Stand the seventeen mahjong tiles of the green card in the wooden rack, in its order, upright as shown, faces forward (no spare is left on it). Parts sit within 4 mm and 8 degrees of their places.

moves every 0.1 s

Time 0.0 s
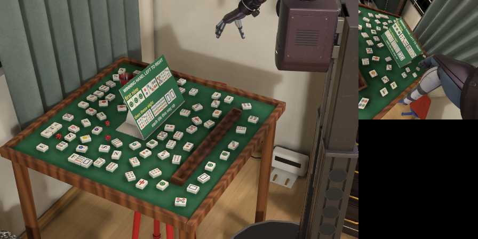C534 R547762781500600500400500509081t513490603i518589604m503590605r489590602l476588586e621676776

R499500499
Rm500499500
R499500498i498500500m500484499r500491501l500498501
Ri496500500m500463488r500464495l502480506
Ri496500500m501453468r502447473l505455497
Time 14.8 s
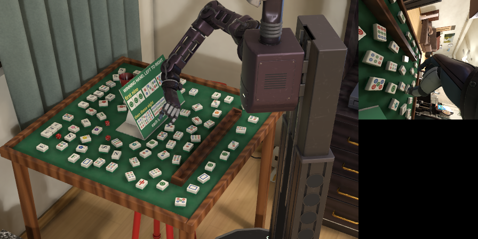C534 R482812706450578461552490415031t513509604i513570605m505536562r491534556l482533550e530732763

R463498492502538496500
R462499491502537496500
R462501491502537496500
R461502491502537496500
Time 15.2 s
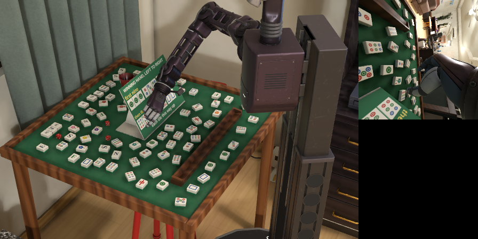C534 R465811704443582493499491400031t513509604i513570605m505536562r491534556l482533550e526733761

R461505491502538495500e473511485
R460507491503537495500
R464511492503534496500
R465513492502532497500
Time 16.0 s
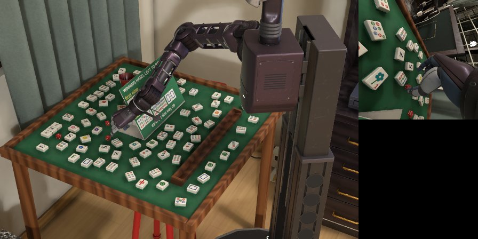C534 R439821700468587538424500435031t513509604i513570605m505536562r491534556l482533550e505746743

R498507499500502500500
hold
hold
hold
hold
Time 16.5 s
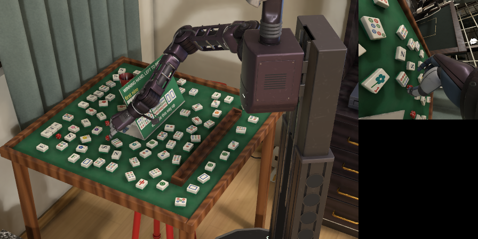C534 R439823700468587538423500437031t513509604i513570605m505536562r491534556l482533550e505747742

R501509499t500505500i500495500
R502518500
R502521500t500505500i500495500
R501519499t500504500i500495500
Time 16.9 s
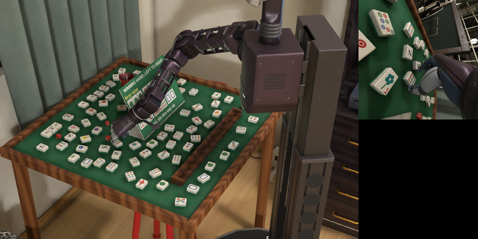C534 R439831700469587538423500436024t513514604i513565605m505536562r491534556l482533550e505751740

R500515499t500504500i500495500e498507493
R501510499t500504500i500496500
R500505499t500504500i500496500
Rt500504500i500496500
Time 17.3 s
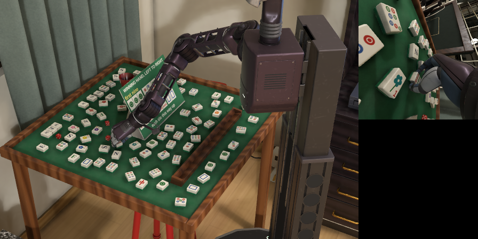C534 R439834700468587538423500436017t513518604i513560605m505536562r491534556l482533550e505753738

Rt500504500i500496500
Rt500504500i500495500
Rt500503499i500496499
R501497499t501510497i501490497m500500498r500500498l501501498
R501488500t501517495i502484495m500500497
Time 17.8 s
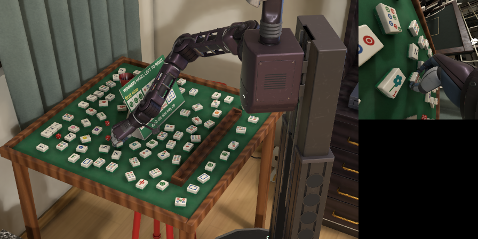C534 R439834700468587538423500436013t513521604i513557605m505536561r491534555l482533549e505753738

R503477500t501518495i502484495r500500497
R513471499i502483495m500500497l500500498
R525470499501501500500r500500498
R540475500501502500500m500500497r500500498l500500498
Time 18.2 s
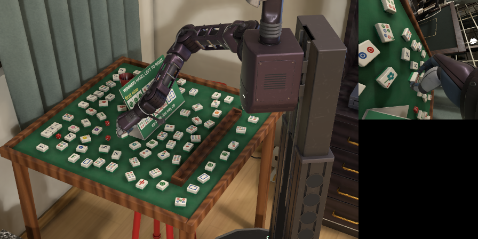C534 R446822700469586539422500437013t513521604i513556605m505536558r491533552l482533547e507747744

R551479502500502500500r500500498e523488524
R556484505500502500500
R558488507500503500500m500500498r500500498l500501498
R557492511500503500500
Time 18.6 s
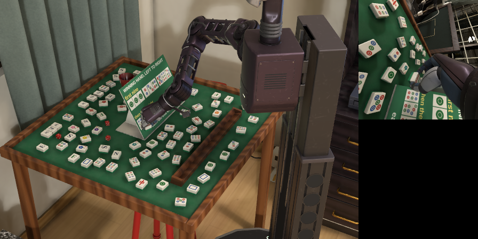C534 R470816703470587540420500440013t513521604i513556605m505536555r492533550l482534545e518743754

R557494516500503500500
R554498523500503500500m500501498r500501498l500501498
R550501530500504499500
R541505538500504499500
